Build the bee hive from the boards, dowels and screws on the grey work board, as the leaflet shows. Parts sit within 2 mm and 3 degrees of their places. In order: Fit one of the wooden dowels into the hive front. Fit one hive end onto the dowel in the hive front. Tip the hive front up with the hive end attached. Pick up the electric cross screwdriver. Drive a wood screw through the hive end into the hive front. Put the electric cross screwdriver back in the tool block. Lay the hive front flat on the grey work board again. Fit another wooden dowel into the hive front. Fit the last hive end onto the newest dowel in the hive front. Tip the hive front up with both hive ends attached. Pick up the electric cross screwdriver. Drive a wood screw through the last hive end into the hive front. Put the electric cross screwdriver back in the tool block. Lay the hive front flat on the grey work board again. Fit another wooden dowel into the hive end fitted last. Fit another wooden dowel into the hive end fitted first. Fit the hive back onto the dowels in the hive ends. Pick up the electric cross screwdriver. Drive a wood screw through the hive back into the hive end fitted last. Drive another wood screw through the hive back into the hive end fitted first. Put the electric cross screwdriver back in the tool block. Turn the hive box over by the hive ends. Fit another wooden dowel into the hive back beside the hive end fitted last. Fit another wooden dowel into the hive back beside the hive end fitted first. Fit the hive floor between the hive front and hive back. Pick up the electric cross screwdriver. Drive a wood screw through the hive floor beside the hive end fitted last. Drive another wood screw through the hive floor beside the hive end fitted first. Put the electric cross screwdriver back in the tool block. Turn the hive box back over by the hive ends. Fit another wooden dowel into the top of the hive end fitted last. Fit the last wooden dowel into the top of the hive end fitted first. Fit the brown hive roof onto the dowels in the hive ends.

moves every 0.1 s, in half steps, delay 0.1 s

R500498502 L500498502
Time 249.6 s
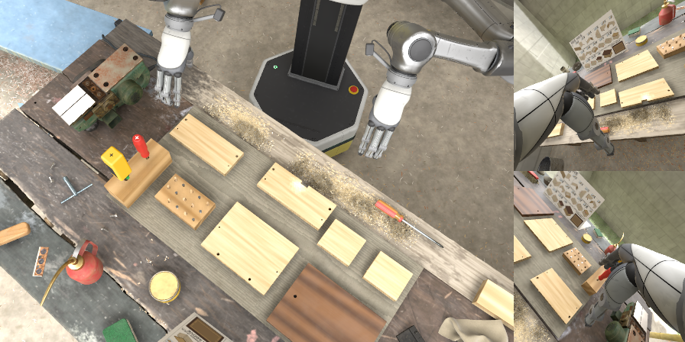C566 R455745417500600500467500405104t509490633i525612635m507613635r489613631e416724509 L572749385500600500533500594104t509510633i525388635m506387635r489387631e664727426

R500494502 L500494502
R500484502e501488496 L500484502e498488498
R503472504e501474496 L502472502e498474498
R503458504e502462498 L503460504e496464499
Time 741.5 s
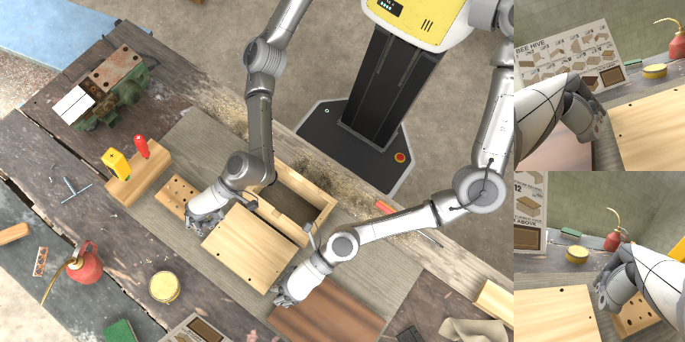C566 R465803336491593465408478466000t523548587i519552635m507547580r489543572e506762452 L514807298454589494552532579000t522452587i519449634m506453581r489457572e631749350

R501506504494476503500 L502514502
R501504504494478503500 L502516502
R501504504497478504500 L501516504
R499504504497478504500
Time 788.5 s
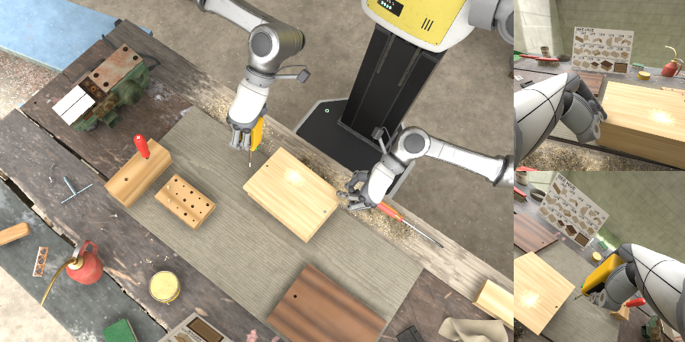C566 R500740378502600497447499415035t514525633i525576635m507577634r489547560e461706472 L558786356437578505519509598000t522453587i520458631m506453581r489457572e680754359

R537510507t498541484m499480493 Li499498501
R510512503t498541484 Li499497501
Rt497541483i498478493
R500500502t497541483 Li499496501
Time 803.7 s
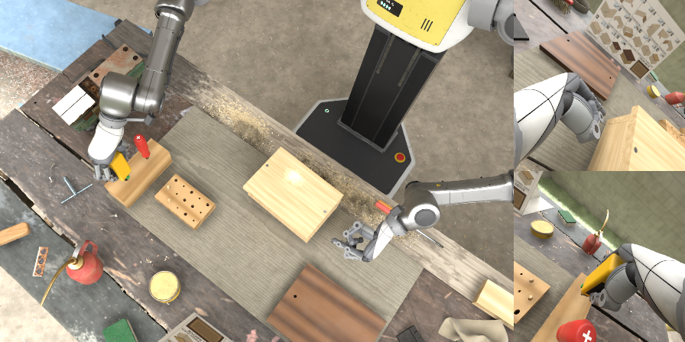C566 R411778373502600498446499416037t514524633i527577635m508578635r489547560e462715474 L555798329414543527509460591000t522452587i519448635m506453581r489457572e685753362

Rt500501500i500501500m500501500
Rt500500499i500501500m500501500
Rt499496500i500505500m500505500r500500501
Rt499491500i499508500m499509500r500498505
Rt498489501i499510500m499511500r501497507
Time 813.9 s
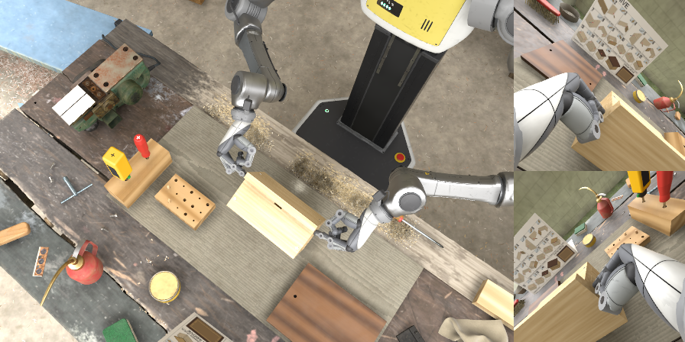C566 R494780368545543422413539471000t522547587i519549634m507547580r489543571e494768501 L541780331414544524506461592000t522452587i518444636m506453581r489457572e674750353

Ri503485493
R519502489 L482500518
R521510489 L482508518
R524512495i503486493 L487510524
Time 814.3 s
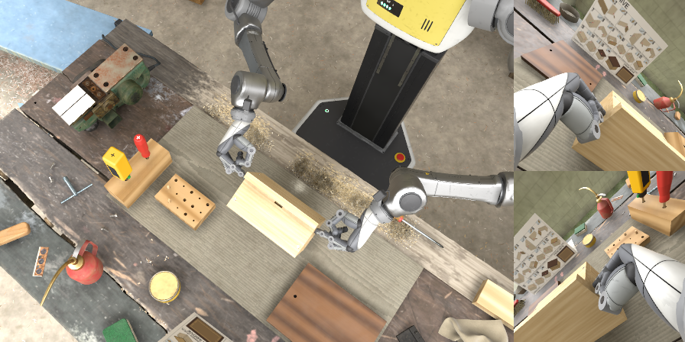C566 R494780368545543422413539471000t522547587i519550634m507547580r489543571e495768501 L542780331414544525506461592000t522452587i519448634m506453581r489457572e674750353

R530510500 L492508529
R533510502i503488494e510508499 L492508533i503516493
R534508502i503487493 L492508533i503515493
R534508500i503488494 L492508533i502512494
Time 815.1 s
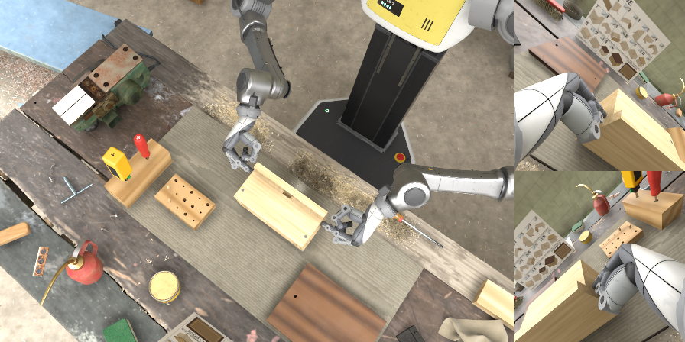C566 R498785374545543422413539471000t522548587i520546632m507547580r489543571e499771508 L547785336413543525506461592000t522453587i519453633m506453581r489457572e679754359

R532512500i502492496 L490512532
R530510500 L492510529
R531510502i502489495 L494508533i503513494
R530510500i502490496 L492508531
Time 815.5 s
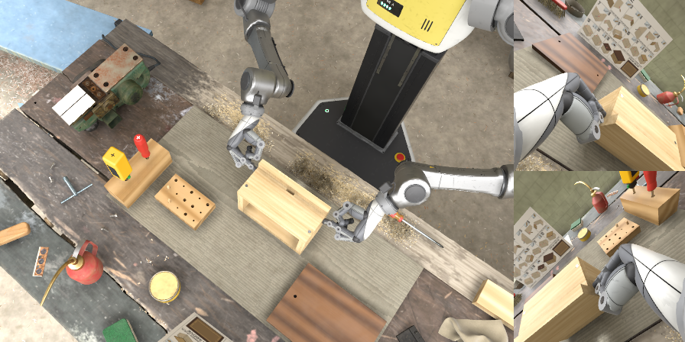C566 R501787376545543422412539471000t522547587i519548633m507547580r489543571e502773511 L548787339413543524506461592000t522453587i519452633m506453581r489457572e681756361

Li502511494
Ri500493497 Li502509495
Ri498496498 Li501507496
Ri499494497 Li501507497
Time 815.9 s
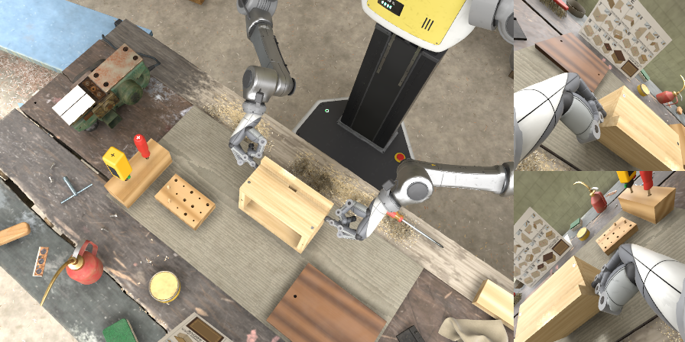C566 R501788378545543421412539471000t522547587i521548633m507547580r489543571e502773512 L549788340413543524506461592000t522453587i520452633m506453581r489457572e682756362

Li501506498
Ri500495498
R515506494 L490506515
R504506503i500496498e492492503 L501506504
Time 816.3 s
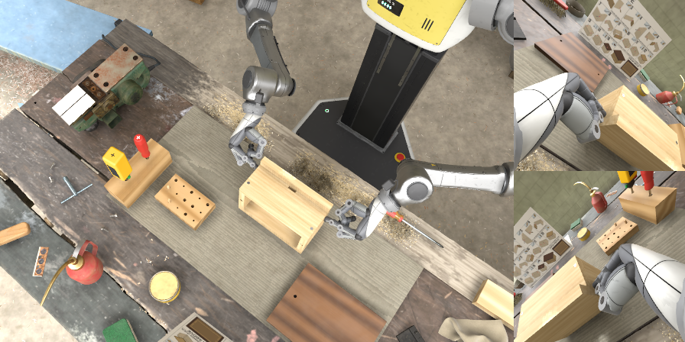C566 R501788378545543421413539471000t522547587i519549633m507547580r489543571e502773512 L549788340413543525507461592000t522452587i519450634m506453581r489457572e682756362

R493506509e485488510 L509506495
R479502511i500497498 L516502486i501506497
R465504493i499500500 L504504467i499499500
R457512465i499502501 L480512452i499494502
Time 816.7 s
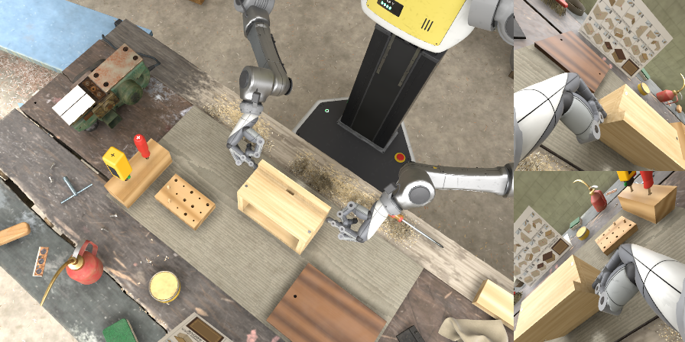C566 R498789379546542422413539470000t522546587i520546632m507547580r489543571e499771513 L551789338413543526508460591000t522453587i520457631m506453581r489457572e683754361

R470514456i500502501 L465516460
R493508463i500502501 L466510484i499495502e462502487
R511502476i500503501 L474502505
R519498487 L484496514
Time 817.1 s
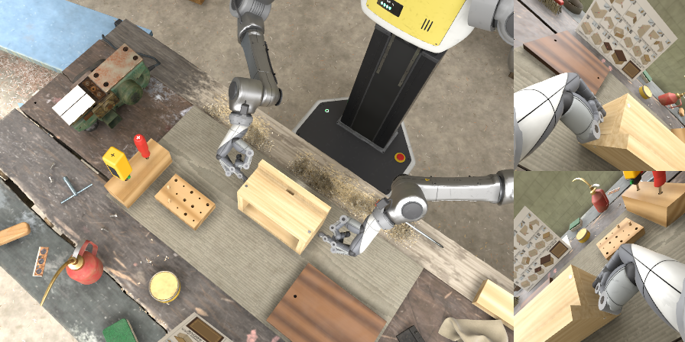C566 R493792370547542422413540470000t522547587i519549634m507547580r489543571e498770506 L545792331414543527509460591000t522452587i519449634m506453581r489457572e677754358

R519498491i499502501 L486498518
R521498489i499502501e504506483 L484498516i500502499
R518496486 L482494514i500502499
R516492484 L479490513i500502499
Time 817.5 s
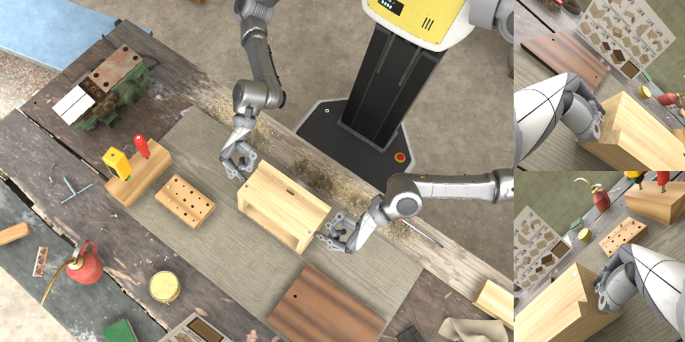C566 R496791369545543422413539471000t522548587i518554635m507547580r489543571e499772504 L543791333413543525507461592000t522452587i518445635m506453581r489457572e675756359

R514486484 L479484511i502509497
R512480486i501495499 L483480510i502513496
R511474489i501494498 L485476510i502515496
R511472489i501493498 L485472508i503517495
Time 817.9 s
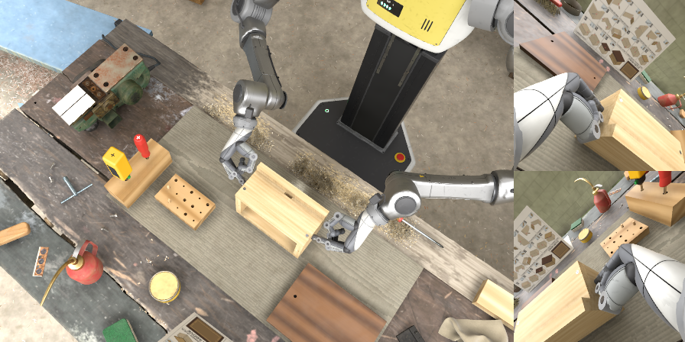C566 R495789367545543422413539471000t522548587i517561637m507547580r489543571e498771502 L542789332414544525506460592000t522452587i517436638m506453581r489457572e674754357

R509476489i502488497 L483474506i503518495
R506478487i502484496 L482476502i503518494
R502478484i503481495 L480478501i503519494
R502480482i503480495 L478480499i503519494
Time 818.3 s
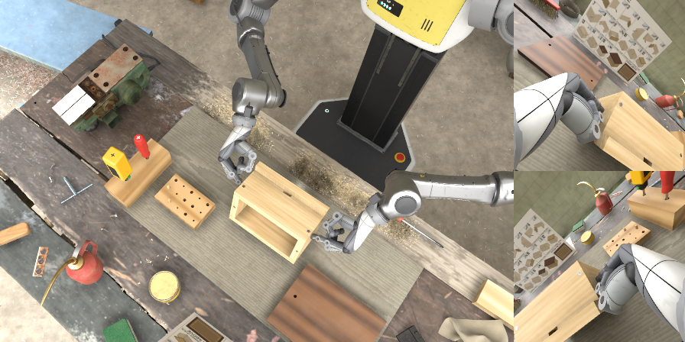C566 R495785366545543422413539471000t522548587i516566638m507547580r489543571e496770501 L540785331414544525507461592000t522452587i517439637m506453581r489457572e673753355

R506486485i503480494 L480486505i504520493
Ri504479494 Li503517494
Ri503482494 Li503518494
Ri503481493 Li502519493
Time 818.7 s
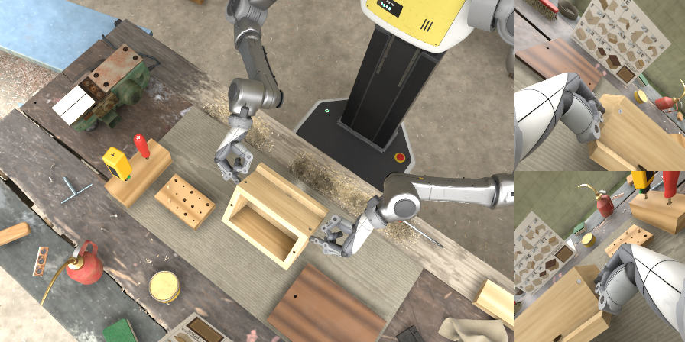C566 R492783365545543422413539471000t522548587i518557636m507547580r489543571e495769499 L539783328414544525506461592000t522452587i518442636m506453581r489457572e672752354

Ri503480492 Li503520493
Ri504479492 L486494514
R519502489i504478491 L484502516i500517493e486502498
R521510489 L484510520i497516493
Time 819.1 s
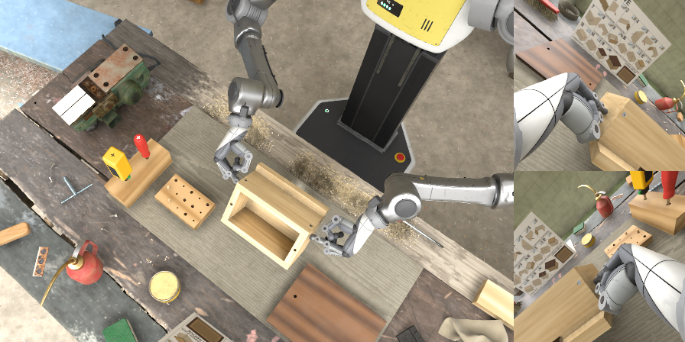C566 R492783365545544422412539472000t522548587i518558636m507547580r489543571e495769499 L539783328413544525506460592000t522452587i525449635m506453581r489457572e672751354

R526512495i504477491 L489512526
R529506502i504478491 L494506529i503514494
R533502506i505477490e508506503 L496502533
R533502506i504479490e506506503 L496504535
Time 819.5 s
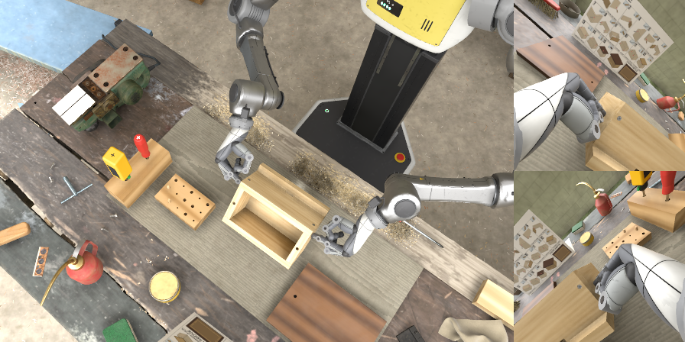C566 R493787367545544422412539472000t522548587i518553635m507547580r489543571e497770502 L541786330413544525506461592000t522452587i519450634m506453581r489457572e674753356

R533504506 L495506535
R533506504i504480490 L494508533
R533506502 L494508533
R533506502 L492510533
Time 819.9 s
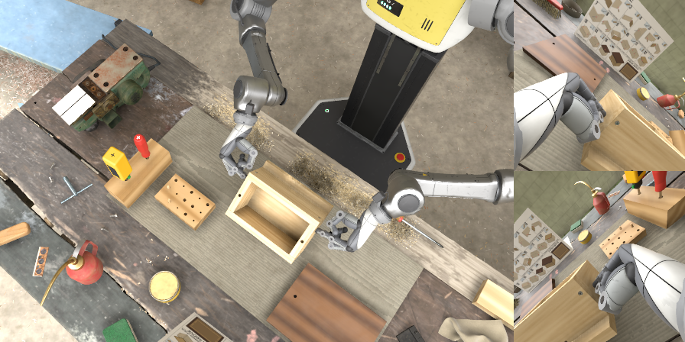C566 R496788370545544422412539472000t522548587i519550634m507547580r489543571e498771505 L543788333413544524506461592000t522453587i519451634m506453581r489457572e676754358

R534506502 L492512533
R534508500 L492512533
R532510500 L490512534
R532510500i503484492 L490514534i502510496
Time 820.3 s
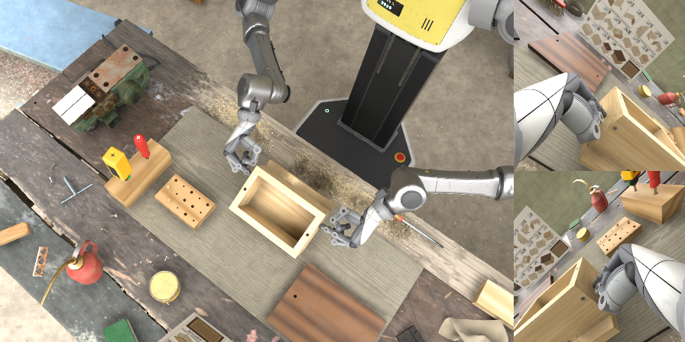C566 R499791374545544422412539472000t522548587i519548633m507547580r489543571e502773509 L547791336413544525506461592000t522453587i519452633m506453581r489457572e679757362

R532508500 L490512532i502510496
R532510500i503485493 L492512531e491512509
R530512498i503485493 L492512529i502509496e491510507
R530512498 L490514530i500509496
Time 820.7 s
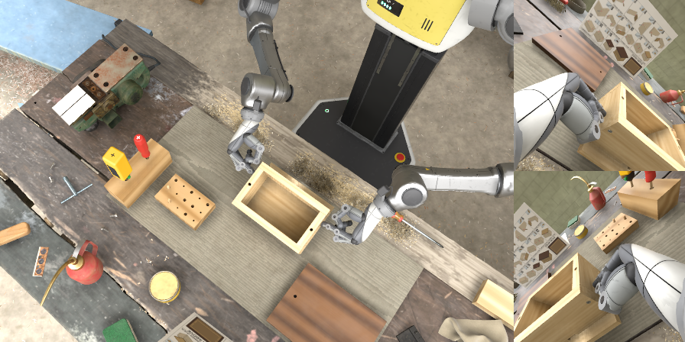C566 R501794377545543422413539471000t522548587i519550634m507547580r489543571e505774511 L549794339414544525506461592000t522453587i520449634m506453581r489457572e681759364

R528514498 L490514530
R528512498i503485493 L490514528i500512495
R524506495 L487506524
R521498491
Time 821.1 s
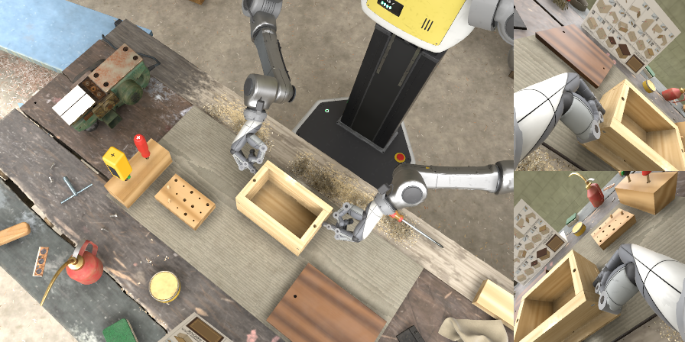C566 R503798379545543422413539471000t522548587i518552635m507547580r489543571e507776513 L550798342414544525506461592000t522452587i518445636m506453581r489457572e682761367

L484498516i503515494
Li503516494
Ri503482492e496500488 Li503517493
R511496494 L491496511
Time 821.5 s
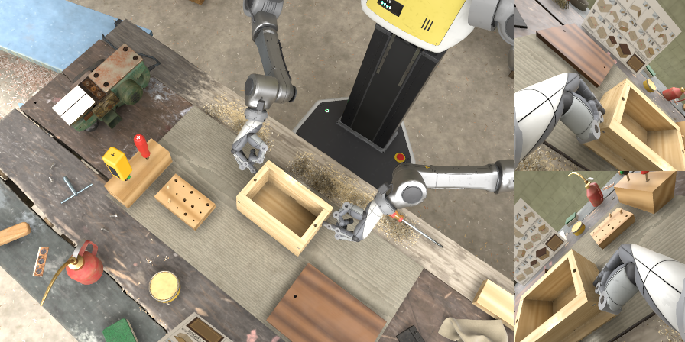C566 R503798379545543422413539472000t522548587i518553635m507547580r489543571e507775513 L550798342414544525506461592000t522452587i518445636m506453581r489457572e682761367

R504496499 L499496506i504518493
R495494509 L508496497
R484492516 L519494489i503514494
R469490528i501495497 L533488477i503511494
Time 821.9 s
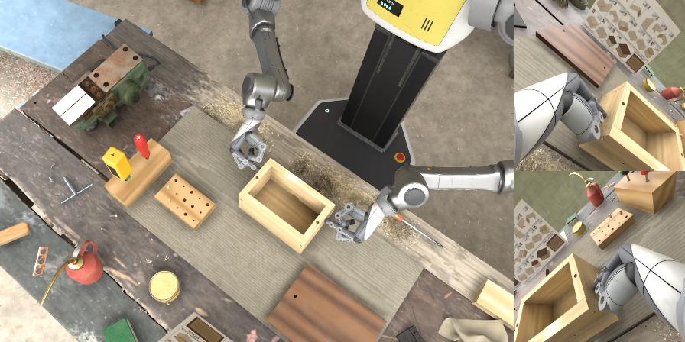C566 R501797380546542422413539470000t522547587i521541630m507547580r489543571e505774515 L552797340413543526508460592000t522453587i520456632m506453581r489457572e684759367

R460482533i499504502 L541480470i500501500e533460477
R464472531i499507503 L537472473i499496502
R473468524i499505503e464470521 L529468478i499493503
R484476514i499505502 L517476490i499496502
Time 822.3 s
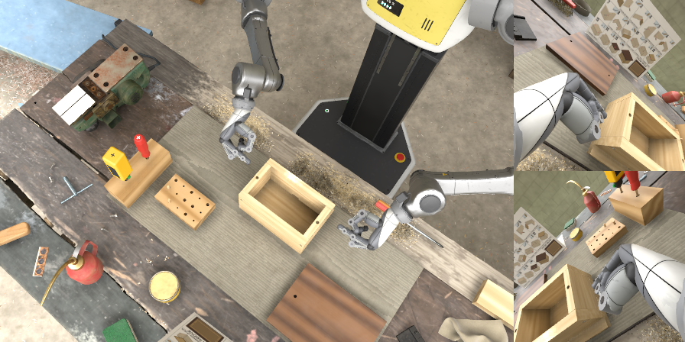C566 R493792387546542422413539470000t522547587i520547633m507547580r489543571e498768522 L560792334413543526508460591000t522453587i519453633m506453581r489457572e691751363

Li500498501
L502498500
Li500498501
Ri500501500 Li499497501
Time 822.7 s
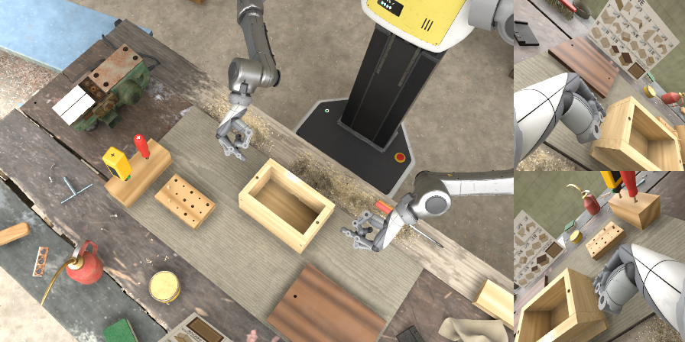C566 R492791387546542422413540470000t522548587i519551634m507547580r489543571e497767522 L560791334413543526508460591000t522453587i519450634m506453581r489457572e692750362

Rt499501507i499508502m500500503
Rt496494529i500527505m499504521
Rt491470545i501545504m499521543
Rt488450539i506544501m500555549
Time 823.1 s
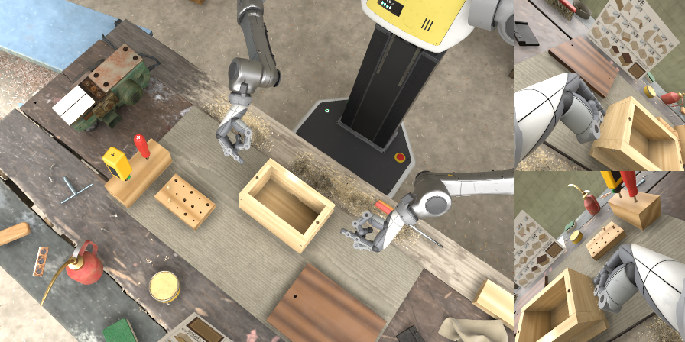C566 R493791387546542422413539470000t521546605i518568638m506548594r489543571e497767522 L561791334413543526508460591000t522452587i518448635m506453581r489457572e692750362

Rt490449518i506536496m501555532 L500498502
Rt495470501i506519496m501543511
Rt498487497m501520500
hold
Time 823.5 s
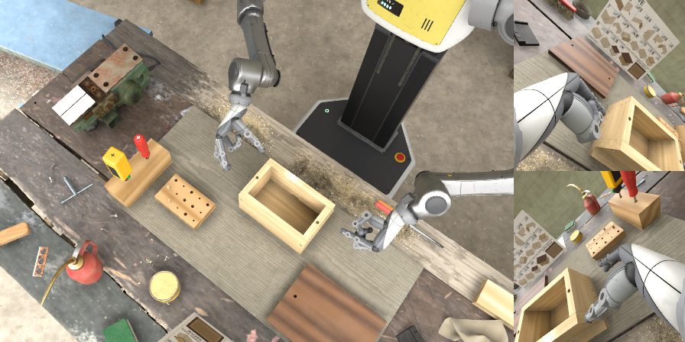C566 R493791387546542422413539470101t509493634i525611635m506609635r489543571e497767522 L560791334413543526508460591000t522452587i518448635m506453581r489457572e692750362

R498496500t500502500i501500500m500498500 L502496502498502498500
R483480492507492509500t501507500i500496500m500491500 L509490491487510494500
R461464483515484520500t502510500i500492500m500488500 L516484480474518485500
R446472475520478528500t502510500i500491500m500489500 L519482473465522482500
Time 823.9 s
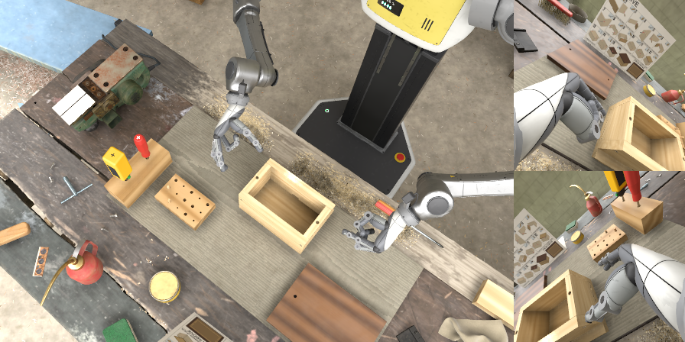C566 R489788385547550427412535467091t510498633i526607636m507603635r489543571e489761519 L562790332418550528513469594000t522452587i518448635m506453581r489457572e692745359

R440488470525476533500t502510501i500490500m500489501 L519480473463524483500
R438496470525474535500t502511500i500490500m500489500 L521480475465526482500
R438496470525474535500t502511500i500489500m500489500e433418436 L521480475465524482500
R438496470525474535500t502510500i500489500m500489500e445422433 L521480475465524482500
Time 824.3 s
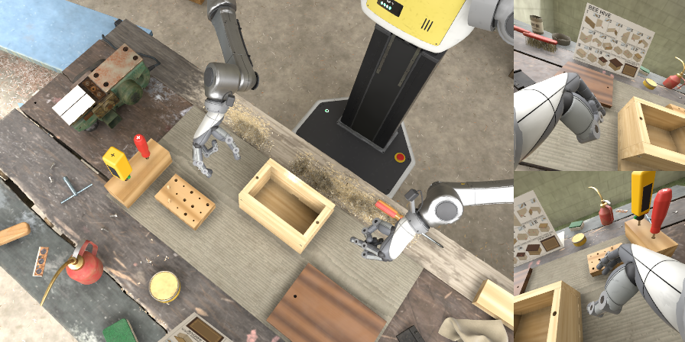C566 R477788380545570444413522456068t512509634i526596635m507591635r489543571e476749510 L566787326429566526526490596000t522452587i518448635m506453581r489457572e694736353

R435496468525474535500t502510500i500489500m500489500 L521480477465524482500
R437498468525474535500t502510501i500489500m500489500 L521480477465524480500
R440498470525474535500t501509500i500489500m500489500 L519482477465524480500e499446476
R442498469525474535500t501509500i500489500m500489500 L519480477465526482500e497448478
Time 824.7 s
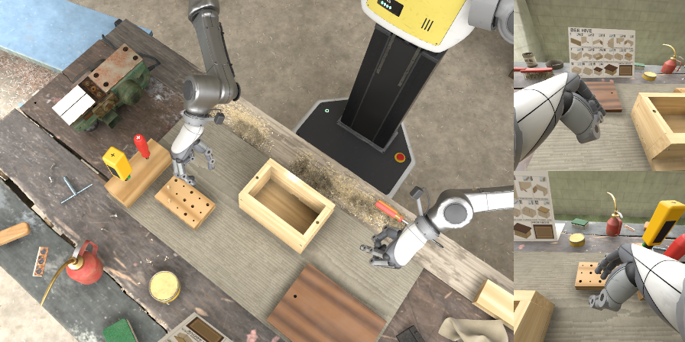C566 R460789372531590470420508440039t514523634i526580636m507576635r489543571e466731492 L572784320446582516545512588000t522452587i518448635m506453581r489457572e695722347

R441498467525474535500t502509500i500489500m500493500 L519480479465526482500e498456484
R441498467525476535500t502509500i500489500m500495500 L519482479465524482500e498460486
R443502469525476535500t501505500i500494500m500496500 L519482479465524482500e498462488
R454520476520480530500t500503500i500496500 L519482479465524482500e499464490
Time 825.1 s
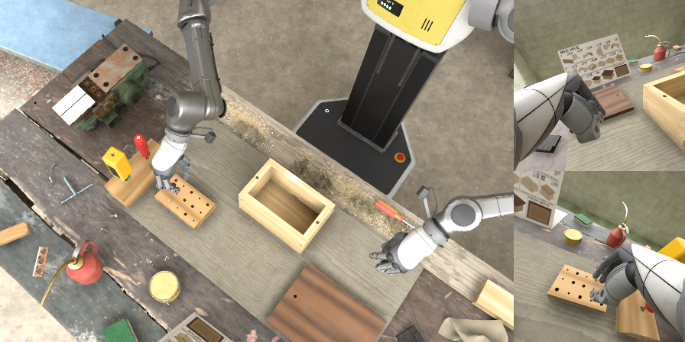C566 R446790366510599493432502426018t516533634i526567636m507568636r489543571e464723477 L576781314459591502563527573000t522452587i518448635m506453581r489457572e695713345

R467534482513484522500m500499500 L519482479465524482500e499466492
R483534494508492513500t500505499i499496499m500497499r500500499 L514488486474518487500e497480494
R494524501t500501500i500499500m500499500r499500500 L509492493485510492500e497490496
R501514504t500501500i500499500r499500500 L504494499494506497500e496496497
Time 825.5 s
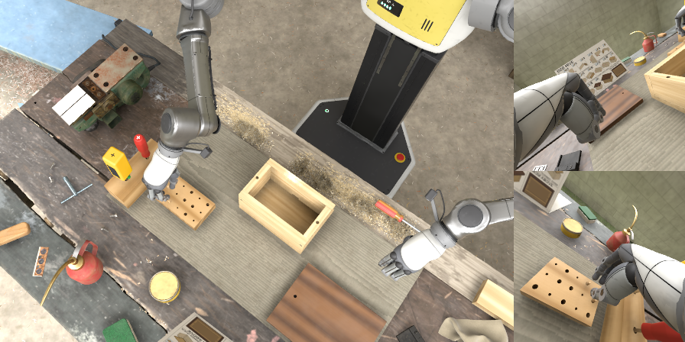C566 R441796364500600501438501422013t516535634i525564635m507565635r489543571e466723470 L580779310467594489574533558000t522452587i518448635m506453581r489457572e696708344

R503504504498500500500i500501500m500501500r500500501 L502496502
Ri500501500r501500500
hold
hold
hold
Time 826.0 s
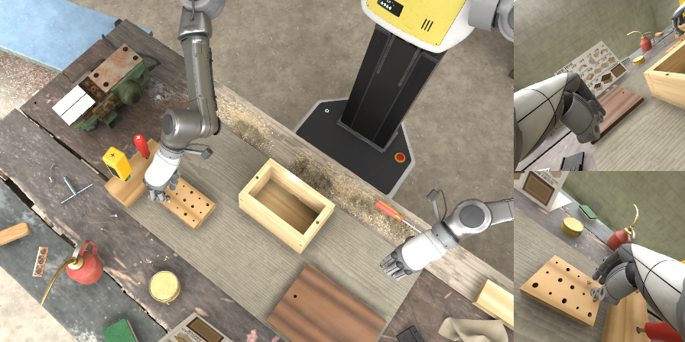C566 R441797364500600500438500422014t516535634i526566635m507565635r490543571e467725470 L580778309468594488576533557000t522452587i518448635m506453581r489457572e696707344

L499498504
hold
hold
L501498504
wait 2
R499506490
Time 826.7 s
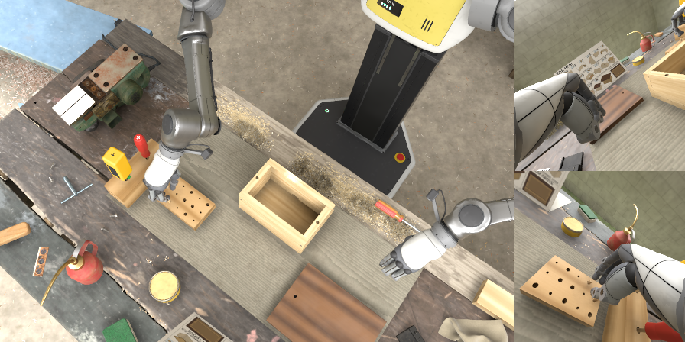C566 R441797364500600500438500422014t516535634i526566635m507565635r490543571e467725470 L580778310468594488576533557000t522452587i518448635m506453581r489457572e696707344

R499514478
R500520482
R501520496
R501518504
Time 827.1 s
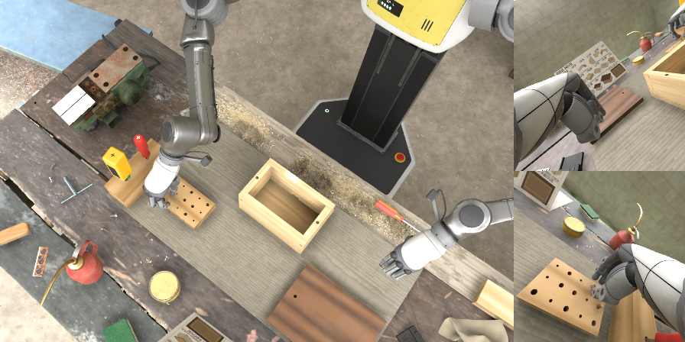C566 R441802360500600500438500422014t516535634i526566635m507565635r490543571e469727466 L580778309468594488576533557000t522452587i518448635m506453581r489457572e696707344

R501516504
hold
hold
hold
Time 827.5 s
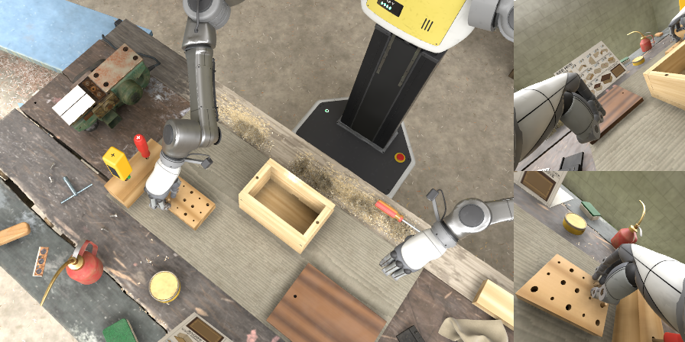C566 R441804360500600500438500422014t516535634i526566635m507565635r490543571e470729466 L580778310468594488576533557000t522452587i518448635m506453581r489457572e696707344

hold
Rt500503500i500496500m500497500
Rt501504500i500495500m500496500
Rt501504500i500495500m500496500
Rt501504500i500494500m500495500
Rt501504500i500495500m500496500
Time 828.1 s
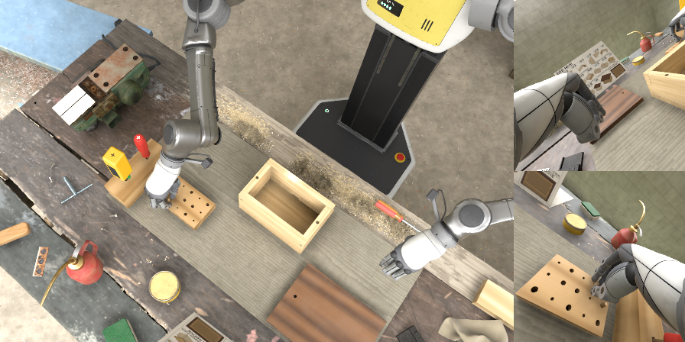C566 R441804360500600500438500422006t517539634i526561636m507562635r490543571e470729466 L580778310468594488576533557000t522452587i518448635m506453581r489457572e696707344

Ri500495499m500495500
Rt501504500m500496500
Rt500502499m500499499
R501490504r500500498
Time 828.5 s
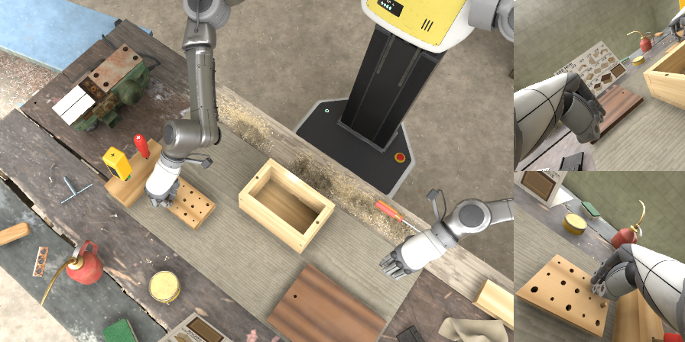C566 R441804360500600500438500422000t517541634i526556635m507557636r490543571e470729466 L580778310468594488576533557000t522452587i518448635m506453581r489457572e696707344

R501476504i499499500r500500497
R504462501t500502500i499498500m500499500
R510452501
R526438497500498498500r500501499
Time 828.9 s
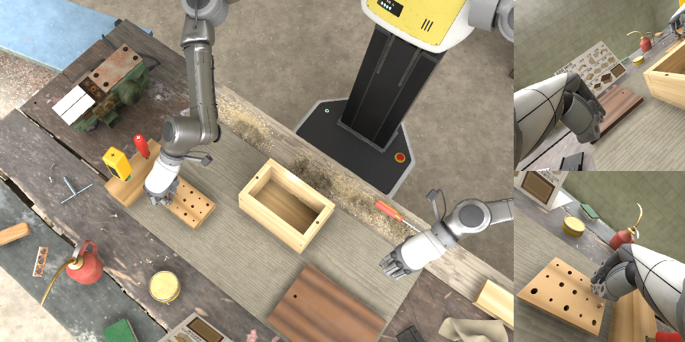C566 R442798360500600500438500422000t517541634i526556636m507558635r490543568e468725467 L580778310468594488576533557000t522452587i518448635m506453581r489457572e696707344

R542424495t500503499e484456498
R557418490502496500500i500498499m500498499e487456492
R569420489502496500500e492464489
R581434485500496500500
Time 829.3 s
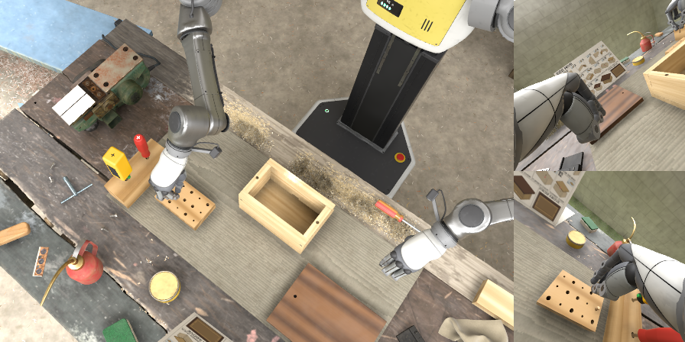C566 R451782358500600500440500420000t517542634i526555635m507557635r490544568e465717468 L580778310468594488576533557000t522452587i518448635m506453581r489457572e696707344

R591454484502496500500
R598474481502494498500
R604490480502494498500
R604498480500494500500e522512455
